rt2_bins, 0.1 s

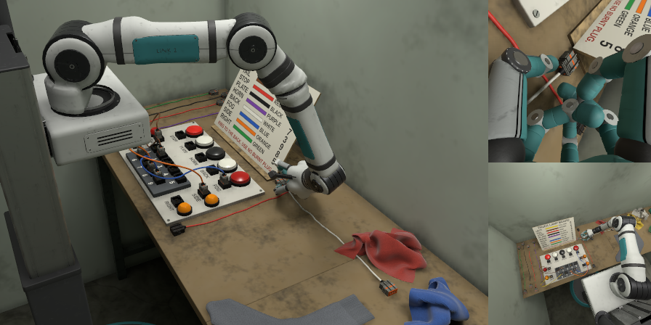R 601 -19 43, 12 81 -58, 97 3 24, 28, tips 0 -35 147, 25 -10 108, -4 -6 133, -14 20 147, 20 6 93. Base. Camera -124 -1027 894, 41 73 -54, 87 -49 1

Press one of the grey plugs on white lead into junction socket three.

0 129 135 123 128 128 129 209 128 128 128 128 128 128 128 128 128 128 128 128 128 128 128 128 128 128
